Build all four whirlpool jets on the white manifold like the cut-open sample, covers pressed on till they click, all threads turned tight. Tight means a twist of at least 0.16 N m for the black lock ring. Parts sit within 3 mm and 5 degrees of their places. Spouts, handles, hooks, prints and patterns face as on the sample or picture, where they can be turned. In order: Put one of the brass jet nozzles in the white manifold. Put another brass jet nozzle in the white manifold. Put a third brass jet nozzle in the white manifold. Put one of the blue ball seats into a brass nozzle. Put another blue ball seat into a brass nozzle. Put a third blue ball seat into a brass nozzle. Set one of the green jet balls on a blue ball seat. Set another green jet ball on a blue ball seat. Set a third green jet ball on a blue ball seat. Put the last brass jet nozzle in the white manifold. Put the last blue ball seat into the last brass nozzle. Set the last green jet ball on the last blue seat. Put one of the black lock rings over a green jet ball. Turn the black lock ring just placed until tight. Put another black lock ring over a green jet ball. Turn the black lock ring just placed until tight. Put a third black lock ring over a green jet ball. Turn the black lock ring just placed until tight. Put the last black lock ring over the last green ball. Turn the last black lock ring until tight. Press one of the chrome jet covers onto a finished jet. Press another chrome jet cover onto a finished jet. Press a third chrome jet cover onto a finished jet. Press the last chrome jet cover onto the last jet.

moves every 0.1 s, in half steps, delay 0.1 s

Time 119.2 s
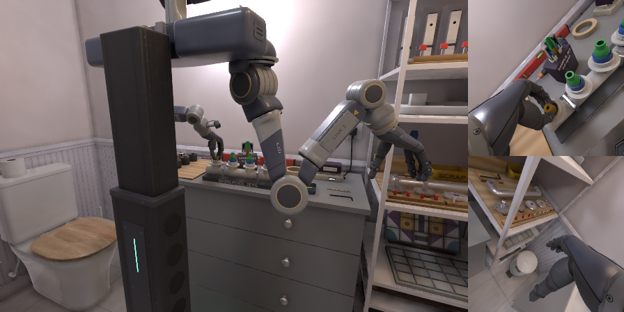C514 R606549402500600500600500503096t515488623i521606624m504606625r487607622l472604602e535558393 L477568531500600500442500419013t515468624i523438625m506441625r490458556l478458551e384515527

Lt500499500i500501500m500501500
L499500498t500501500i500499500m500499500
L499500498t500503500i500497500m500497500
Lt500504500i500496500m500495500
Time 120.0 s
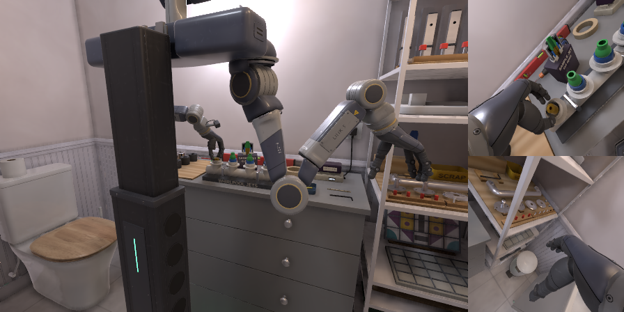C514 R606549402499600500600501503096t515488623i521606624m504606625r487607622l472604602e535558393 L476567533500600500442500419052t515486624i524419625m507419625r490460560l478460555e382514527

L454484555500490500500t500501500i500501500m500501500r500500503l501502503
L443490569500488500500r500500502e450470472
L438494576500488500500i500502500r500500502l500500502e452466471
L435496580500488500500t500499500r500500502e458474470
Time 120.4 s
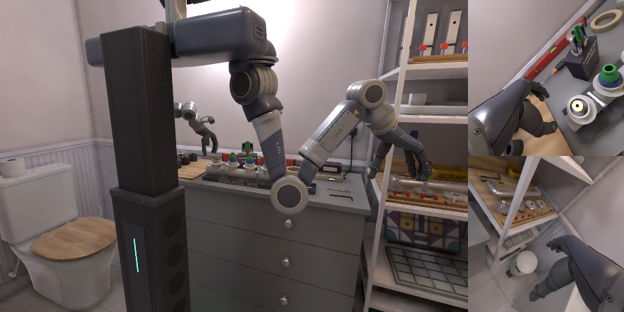C514 R606549402500600500600500503096t515488623i521606624m504606625r487607622l472604602e535558393 L466564546500600500447500415053t515487624i523419625m507420625r490460563l479462557e374509522

L435498580500486500500r500500502l500500501e465482471
L434500578500486500500r500500502l500500502e471484474
L434502578502486499500e478484480
L433504576502486499500
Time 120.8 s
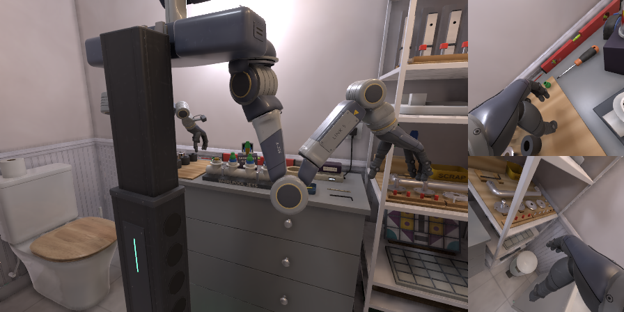C514 R606549402500600500600500503096t515488623i521606624m504606625r487607622l472604602e535558393 L450565566500600500458500409052t515487624i524420625m507420625r490460566l478461560e365503515

L433504576500488500500
L432504575500488500500
L432506575503486501500e496492497
L432508575503486501500e502494504
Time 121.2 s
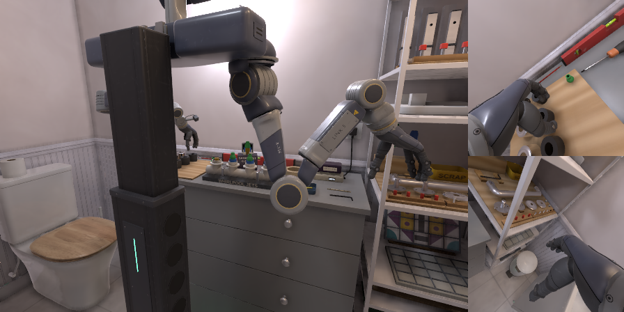C514 R606549402500600500600500503096t515488623i521606624m504606625r487607622l472604602e535558393 L435566583500600500467500406052t515487624i524420625m507420625r490460566l478461560e362502513

L432508573500486500500e506498508
L431508571500486500500e505502506
L430508574502488499500e510506511
L432512573500488500500e514506515
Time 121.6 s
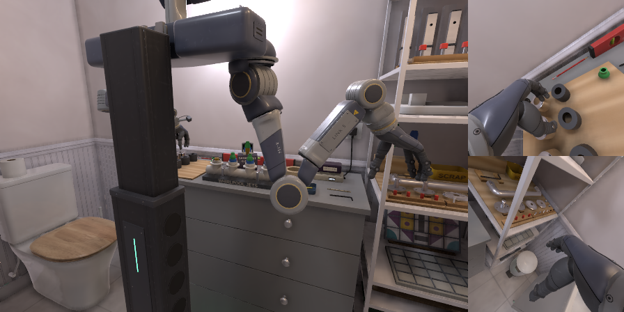C514 R606549402500600500600500503096t515488623i521606624m504606625r487607622l472604602e535559393 L419568600500600500477500403052t515487624i523420625m507420625r490460566l478461560e364502515

L431512571501486502500
L431514571503486501500
L432516570502486499500
L436518564500486500500e539514532
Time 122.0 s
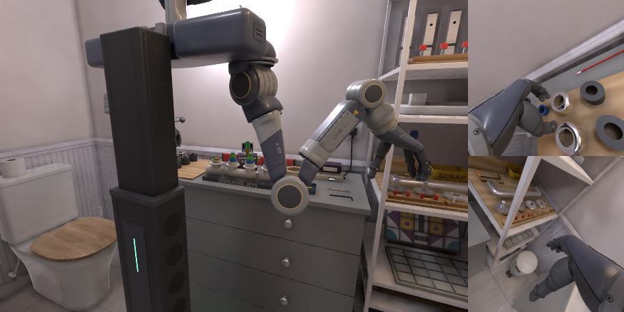C514 R606549402500600500600500503096t515488623i521606624m504606625r487607622l472604602e536559393 L406571615501600500486500401052t515487624i524420625m507420625r490460566l478461560e368505518

L445520555501486502500e541510533
L463520537503488501500
L480516519503490501500
L489506505501492502500
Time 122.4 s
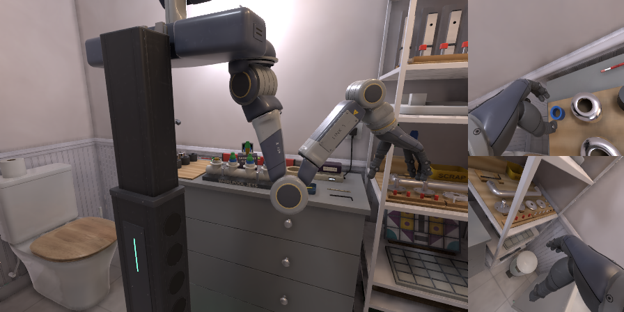C514 R606549403500600500600500503096t515488623i521606624m504606625r487607622l472604602e535559393 L395576626501600500496500400052t515487624i524420625m507420625r490460566l478461560e377508525

L497500499
hold
hold
hold
hold
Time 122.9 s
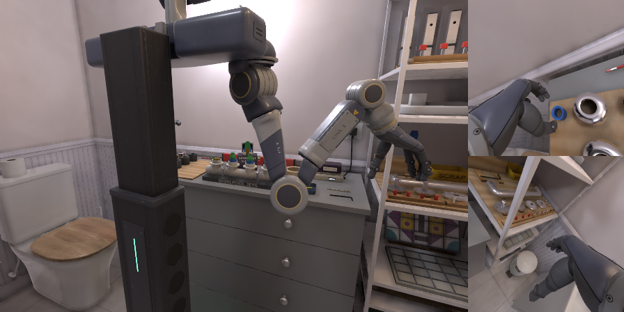C514 R606549402500600500600500503096t515488623i521606624m504606625r487607622l472604602e535559393 L395576626500600500498500400052t515487624i524420625m507420625r490460566l478461560e377508525

L501498497
L503496496
hold
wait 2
L499518498t500495500i500505500m500505500
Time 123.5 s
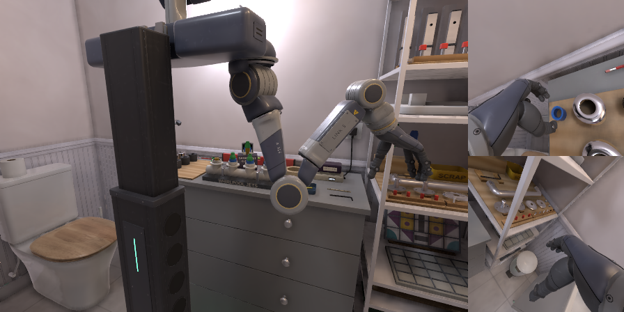C514 R606549402500600500600500503096t515488623i521606624m504606625r487607622l472604602e535559393 L395576626500600500498500400052t515487624i524420625m507420625r490460566l478461560e377508525

L498536496
L500542496t500495500i500505500m500505500
L501536497t500496500i500505500m500505500
L501528497t500496500i500505500m500505500
